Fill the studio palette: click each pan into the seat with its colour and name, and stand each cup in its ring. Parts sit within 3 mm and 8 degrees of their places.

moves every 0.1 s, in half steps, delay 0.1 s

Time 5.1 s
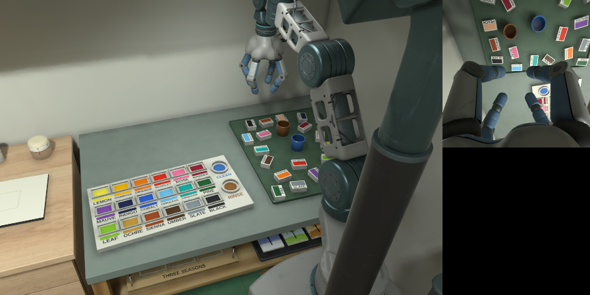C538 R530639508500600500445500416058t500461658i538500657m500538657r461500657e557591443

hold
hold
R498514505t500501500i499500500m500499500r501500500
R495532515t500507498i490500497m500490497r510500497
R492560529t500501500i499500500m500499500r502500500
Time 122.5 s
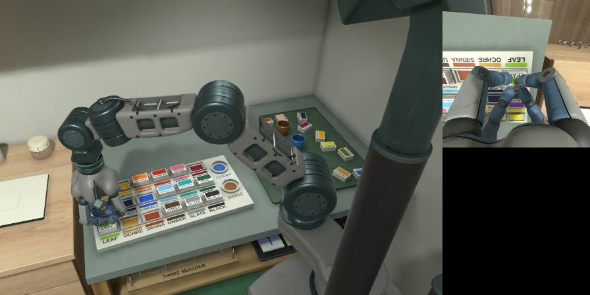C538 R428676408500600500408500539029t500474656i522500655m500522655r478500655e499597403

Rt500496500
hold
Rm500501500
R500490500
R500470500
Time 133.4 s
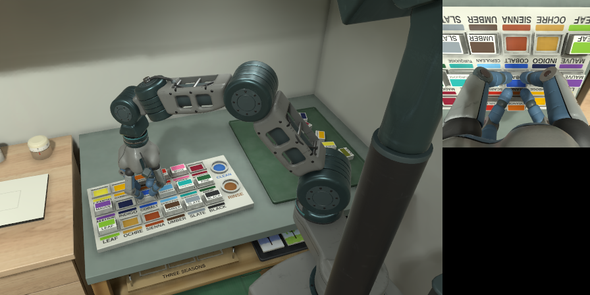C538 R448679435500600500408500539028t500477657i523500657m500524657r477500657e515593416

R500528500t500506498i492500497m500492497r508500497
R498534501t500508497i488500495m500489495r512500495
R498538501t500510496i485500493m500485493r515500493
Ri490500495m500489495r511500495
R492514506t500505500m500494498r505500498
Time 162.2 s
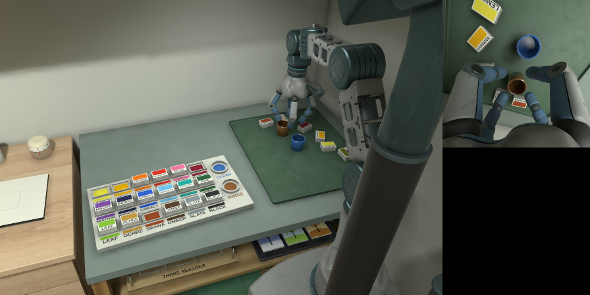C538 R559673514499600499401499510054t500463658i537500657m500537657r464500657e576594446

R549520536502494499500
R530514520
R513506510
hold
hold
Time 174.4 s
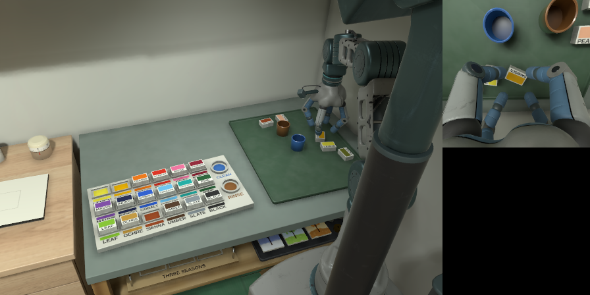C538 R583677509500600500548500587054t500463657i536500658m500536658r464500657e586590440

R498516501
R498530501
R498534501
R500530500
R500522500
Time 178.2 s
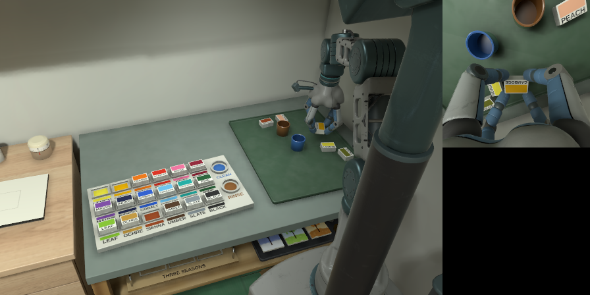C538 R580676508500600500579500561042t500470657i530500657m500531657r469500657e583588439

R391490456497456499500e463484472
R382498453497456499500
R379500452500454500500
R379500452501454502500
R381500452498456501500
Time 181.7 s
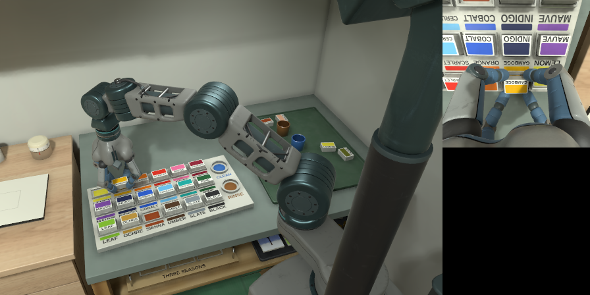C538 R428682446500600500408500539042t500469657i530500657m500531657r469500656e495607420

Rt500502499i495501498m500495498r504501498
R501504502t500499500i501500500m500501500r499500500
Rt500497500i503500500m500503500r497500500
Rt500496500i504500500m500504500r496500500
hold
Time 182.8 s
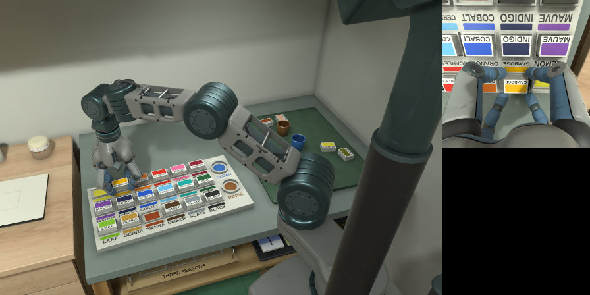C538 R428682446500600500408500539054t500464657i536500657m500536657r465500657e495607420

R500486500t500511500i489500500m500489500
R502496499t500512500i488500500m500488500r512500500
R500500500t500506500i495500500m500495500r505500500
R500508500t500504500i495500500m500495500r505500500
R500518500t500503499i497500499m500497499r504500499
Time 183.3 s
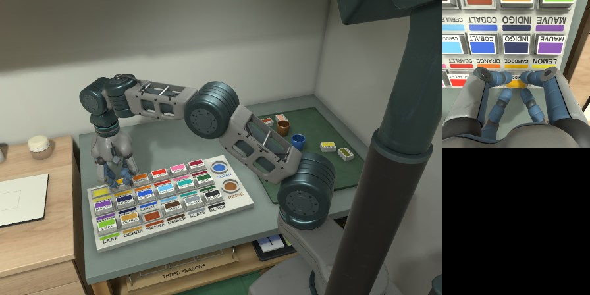C538 R428679446500600500408500539026t500478658i523500657m500523657r477500658e495607420

R500528500t500506497i491500496m500491496r510500496
R500538500t500502499i497500499m500497499r503500499
R501540502t500505498i492500497m500492497r509500496
Rt500508497i488500494m500489494r512500494
R499522503t500509496i487500493m500487493r514500493
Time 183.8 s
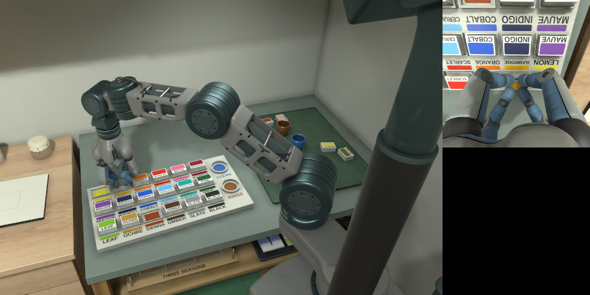C538 R428680445500600501408499539015t500483655i517500655m500517655r483500655e495607420

R495502504t500507498i491500495m500491495r509500495
R493486503t500504499i494500497m500493497r506500497
R498474501t500503499m500494497
R500474500t500496501i502500500m500501500r498500500
R500482500t500485504i515500504m500515504r485500504
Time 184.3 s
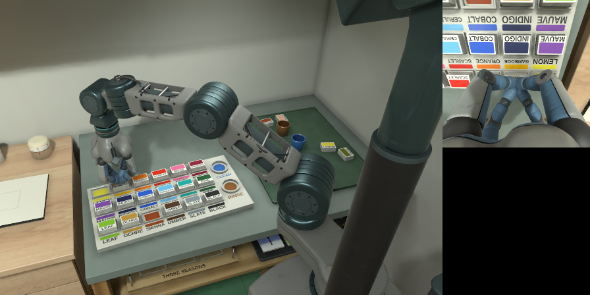C538 R428678446501600500408501539004t500488653i510500652m500511652r490500652e495607420

Rt500477504i524500505m500524505r475500505
R500496500t500480503i523500504m500522504r477500504
Ri515500502
hold
R502496499
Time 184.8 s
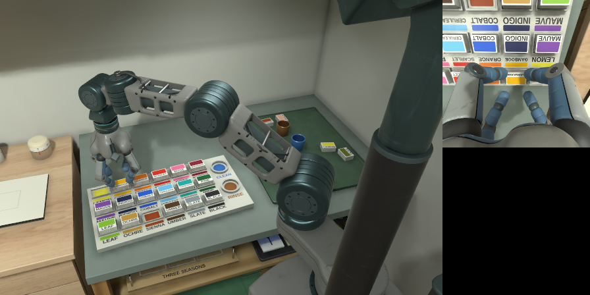C538 R428676446500600500408500539051t500464658i534500657m500534657r466500657e495606420

R502480499
R503464501t500498500i502500500m500503500r498500500
R513460510
R528466521m500502500
R553474541
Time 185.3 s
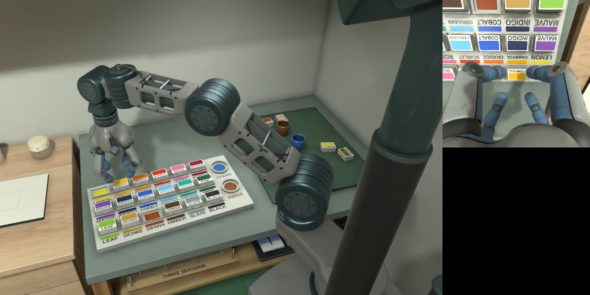C538 R429670446500600500408500539057t500462658i538500657m500538657r463500657e496604419

R577484557500498500500
R595492569
R602498575500498500500e580478536
R605500576
R605500576500498500500
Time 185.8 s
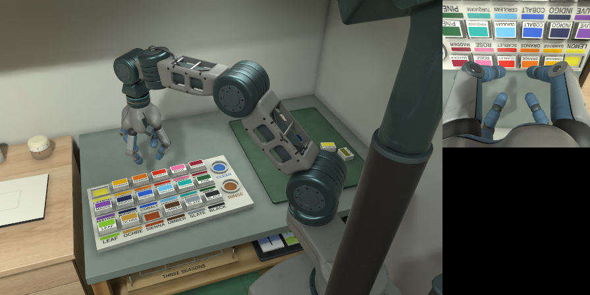C538 R449666462500600501407500538058t500461658i538500657m500538657r462500657e513597426

R605500576
R605500576500498500500
R605500578
R604498579500498500500
R603502577499498498500
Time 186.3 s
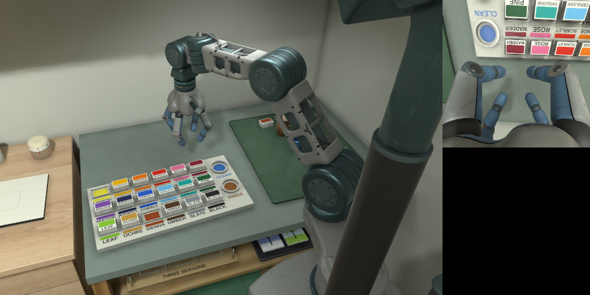C538 R477666483499600501407499536058t500461658i538500657m500538657r462500657e531593434

R605506576499498498500
R605510576500498500500
R605514578500498500500e553520539
R604518579
R603522577500498500500
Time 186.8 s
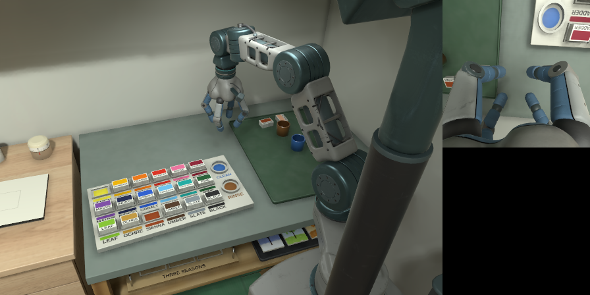C538 R505668503500600500406500534058t500461658i538500657m500538657r462500657e545595444

R602522575
R602524575502498499500
R593524568502498499500
R575524556
R550520538
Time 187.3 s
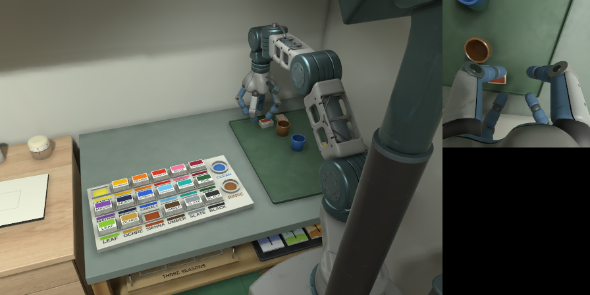C538 R532674524500600500405500532058t500461658i538500657m500538657r462500657e556603456

R529514523
R511506511
R503502503
hold
R499500498500498500500
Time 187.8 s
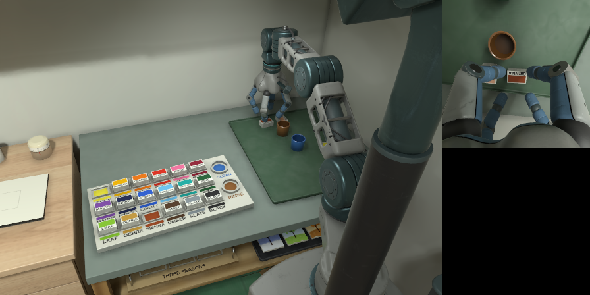C538 R540678529500600500405500532058t500461658i538500657m500538657r462500657e559608460

hold
hold
R496514502
R495528504
R497534503
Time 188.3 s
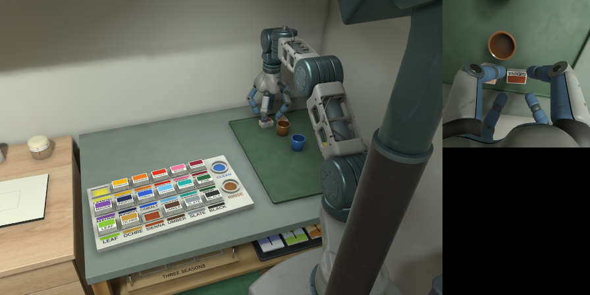C538 R539679529500600500405500531058t500461658i538500657m500538657r462500657e559608460

R498530501
R500522500
R500516500
R500510500
R500504500500502500500t500504500i496500500m500496500r504500500
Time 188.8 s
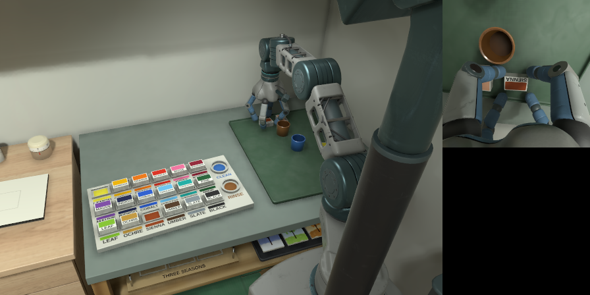C538 R539686530500600500405500531058t500461658i538500657m500538657r462500657e558610461

R500502500500508500500t500504499i495500499m500495499r505500499
R500500500500514500500t500505500i496500500m500496500r504500500
Rt500505500i496500500m500495500r504500500
R500500500500504500500
Rt500501500i496500500m500499500r504500500
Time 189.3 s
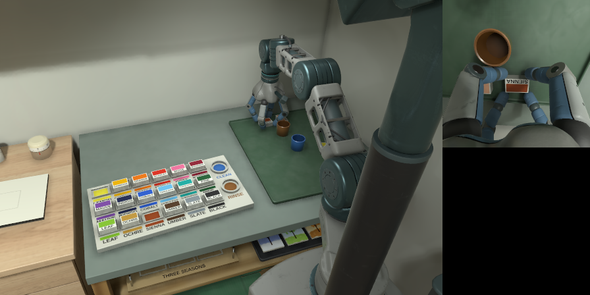C538 R539686530500600500407500537049t500466658i534500657m500534657r466500657e558610461

Ri501500500m500501500r504500500
R500500500t500504499i496500499m500495499r504500499
Rt500509497i489500496m500487496r510500496
Rt500513495i481500493m500480492r516500493
R500496500t500513495i482500493r517500493
R500478500
R499460498
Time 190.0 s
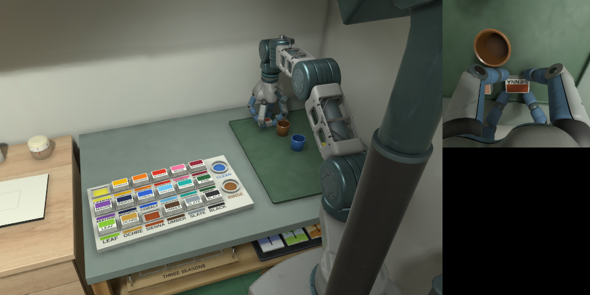C538 R539686530500600500407500538043t500469657i531500657m500531657r470500657e558610461

R490454487
R479460474
R459472448e495460461
R443482424e492450449
R430490408e488446438
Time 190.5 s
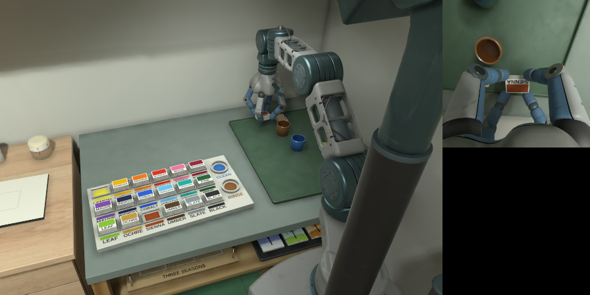C538 R534677524500600500407500538043t500469657i531500657m500531657r470500657e557603456

R420496401e481452439
R420500399e480460441
R420500399e479466444
R419500397500502500500e477472449
R419500397
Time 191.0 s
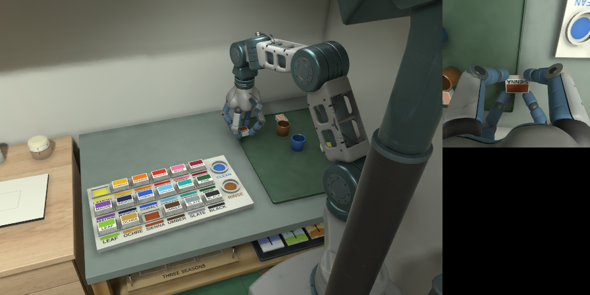C538 R514675498500600501407500538043t500469657i531500657m500531657r470500657e553591439

R422500398
R420500399
R417500398
R419500397
R422500398
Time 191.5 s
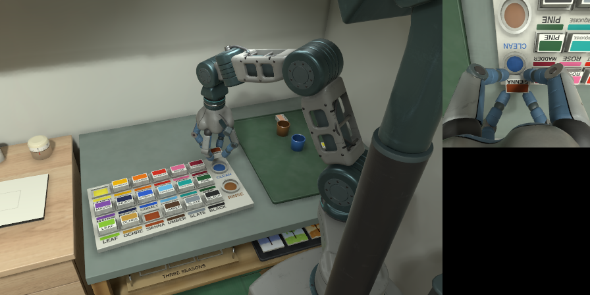C538 R493676470500600501408500539043t500469657i531500657m500531657r470500657e545585427

R420500399
R420498399498500501500
R420500399
R420500399
R420500401
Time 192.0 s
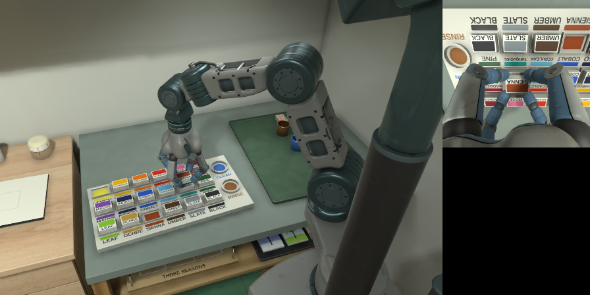C538 R472676443500600501408500539043t500469657i531500657m500531657r470500657e534584417

R431502410
R444502426
R462504451
R475504471
R488502487
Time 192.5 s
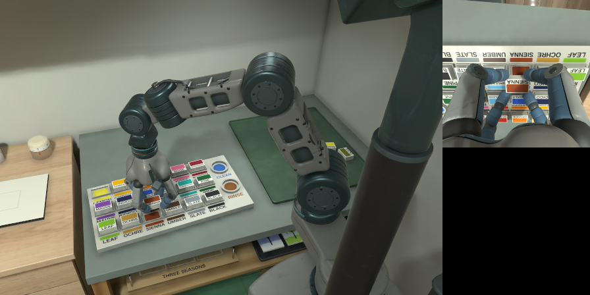C538 R455676421500600501408500539043t500469657i531500657m500531657r470500657e522586410

hold
hold
hold
hold
R506512498
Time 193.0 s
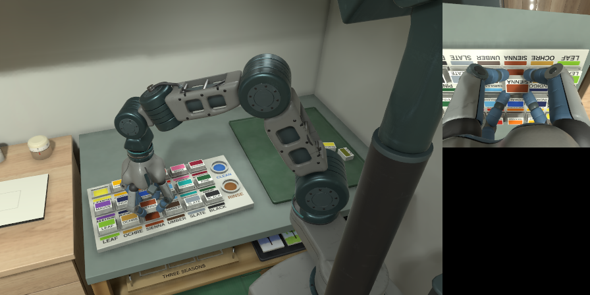C538 R454677419500600500408500539043t500469657i531500657m500531657r470500657e521586409

R509524496e503510503
R507526497
R504522498
R500516500
R500510500t500509497i487499495m500487495r512499495
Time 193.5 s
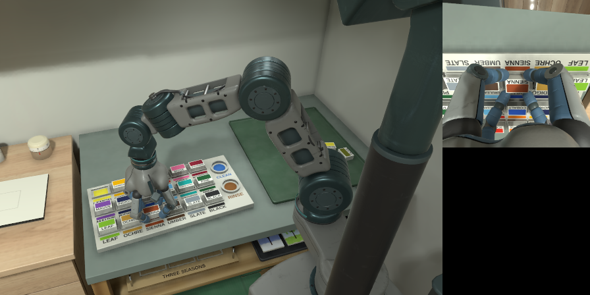C538 R455682418500600500408500539043t500469657i531500657m500531657r470500657e521588409

Rt500503499i496500499m500496499r504500499
R500502500t500499500i501500500m500501500r499500500
R500502500t500497500i503500500m500503500r497500500
Rt500496500i504500500m500504500r496500500
hold
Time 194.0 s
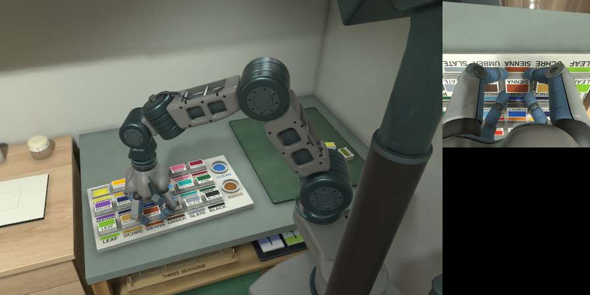C538 R455683419500600500408500539048t500467657i533500657m500534657r468500657e521588410

Ri503500500m500503500
Rt500498500m500501500r498500500
R500496500m500501500r498500500
R500484500
R498474501t500506500i495500500m500495500r505500500
R497478499t500512500i489500500m500489500r511500500
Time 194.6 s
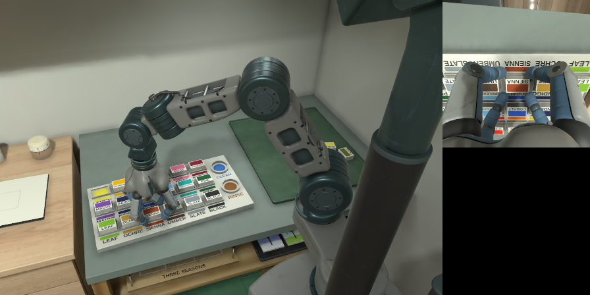C538 R455682419500600500408500539054t500463657i537500657m500537657r464500657e521588409

R497488499t500512500i489500500m500489500
R499494498499502498500t500511500i489500500m500488500r511500500
R500500500t500505500i496500500m500495500r504500500
R500510500500500500500t500504500i496500500m500495500r504500500
R500518500t500501500i499500500m500499500r501500500
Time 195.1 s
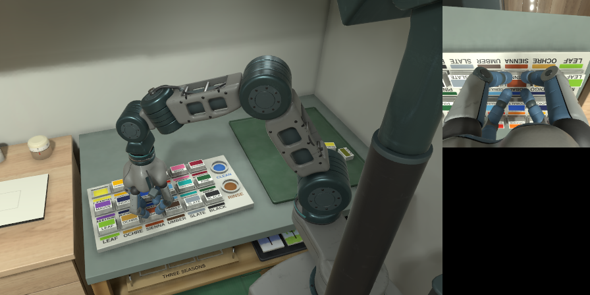C538 R455679418500600500408500540026t500478657i524500657m500523657r476500657e521587409

R500526500t500504499i494500498m500494498r506500498
R500538500t500509496i488500494m500487494r512500494
R500540500t500512494i482500491m500482491r517500491
Rt500510496i486500493m500485493r513500493
R489518505i493500497m500492497r507500497
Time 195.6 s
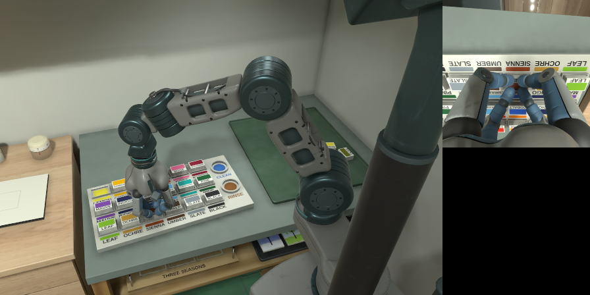C538 R456681418501600500408501539009t500484653i513500653m500513653r487500652e520588409

R491496504m500495498
R493484503t500503500
R498474501
R502474499t500496501i502500500m500501500r498500500
R500484500t500485503i515500504m500515503r485500504
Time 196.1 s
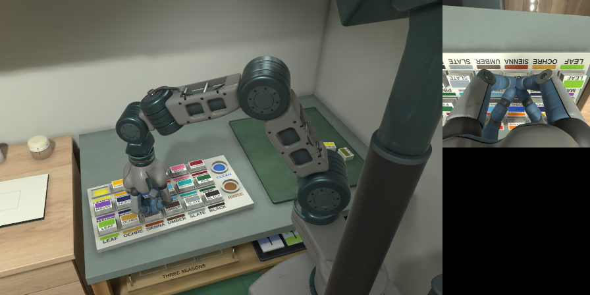C538 R455678418500600500408500539004t500488653i511500652m500511652r489500652e521587409

R500492500t500477504i524500505m500524505r476500505
Ri522500504m500523504r478500504
Rt500489501i514500502r486500502
hold
R500498500
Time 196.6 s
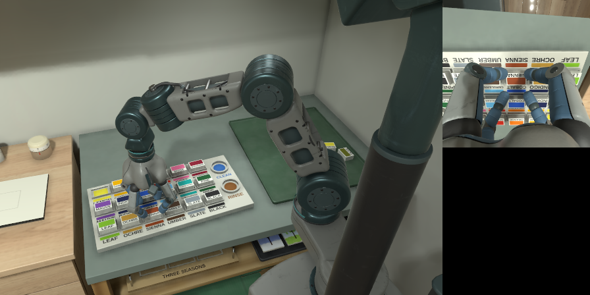C538 R455676418500600500408500539050t500465657i534500657m500534657r466500657e522587409

R500482500
R503464501t500505500i495500500m500495500r505500500
R514458507500502500500t500511500i489500500m500489500r511500500
R530464516t500511500i489500500m500489500r511500500
R557474528500504500500t500511500i489500500m500488500r511500500
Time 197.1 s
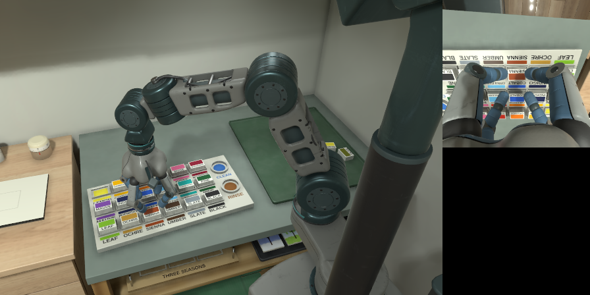C538 R456670419500600500408500540045t500468657i532500657m500533657r468500657e524585409

R581484540500506500500t500501500i499500500m500498500r501500500
R600492550500506500500t500505498i493500497m500493497r507500497
R611498554499506498500t500505500i495500500m500495500r504500500
R613500555499506498500t500504501i496500501m500496501r503500501
R613500555499506498500t500502501r501500501
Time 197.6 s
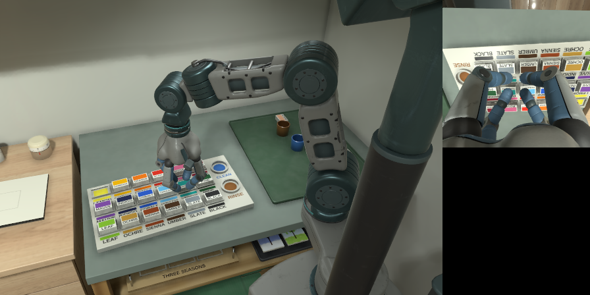C538 R478666430500600500410500544023t500479656i521500656m500521656r479500656e544580411

R613500555500506500500t500501499i498500499m500498499r502500499
R612500556500506500500t500507497i490500495m500490495r510500496
R612500556499506498500t500502499i496500498m500496498r502500499
R612500556499506498500t500505498i492500497m500492497r507500497
R611500554501506497500t500507497i489500495m500489495r510500495
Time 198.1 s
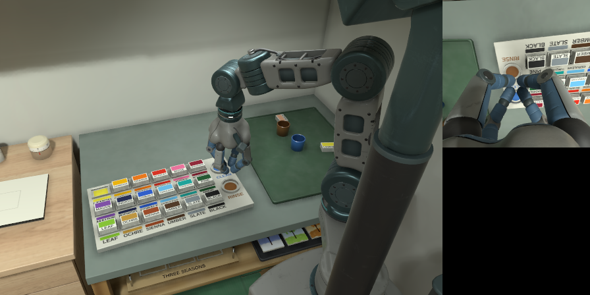C538 R508666445499600500413499549010t500485655i514500655m500514655r485500655e566577410

R613500553501506497500t500508496i488500494m500487494r513500494
R612502556500506500500t500494503i507500504m500507504r494500504e552500494
R613504555500506500500m500508504
R613508555502506499500t500494503
R609512555501506497500
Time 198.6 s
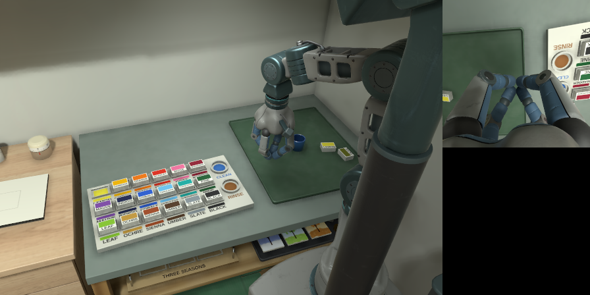C538 R538667460499600500416500554012t500484656i515500656m500515656r485500656e581577407

R612518556499506498500
R614520557500506500500
R613522555502506499500
R608522553502506499500
R597522547501506497500
